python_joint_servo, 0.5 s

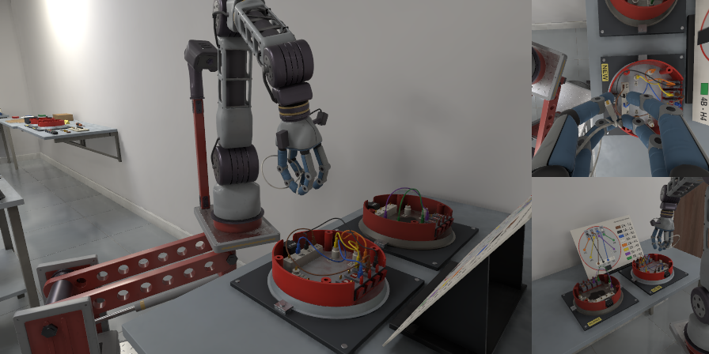R joints 91 4 113 12 69 -29, 354 -398 194, 20 10 -98, 38 -93 -1, 16, tips 18 -16 147, 18 16 147, -18 6 146, -18 -8 144. Torso joints 285. Base. Camera 23 -1037 414, 34 90 -27, 93 -36 -2
arm.servo_j([1.596, 0.070, 1.977, 0.209, 1.205, -0.498])
arm.gripper.move(0.016)
arm.move_thumb(0.018, -0.016, 0.147)
arm.move_index(0.018, 0.016, 0.147)
arm.move_middle(-0.018, 0.006, 0.146)
arm.move_ring(-0.018, -0.008, 0.144)
torso.move(0.285)
base.move(0.000, 0.000, 0.000)

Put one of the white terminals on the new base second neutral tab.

arm.servo_j([1.656, 0.180, 2.065, 0.214, 1.018, -0.596])
arm.move_index(0.018, 0.017, 0.147)
arm.move_middle(-0.018, -0.044, 0.095)
arm.move_ring(-0.018, 0.041, 0.099)
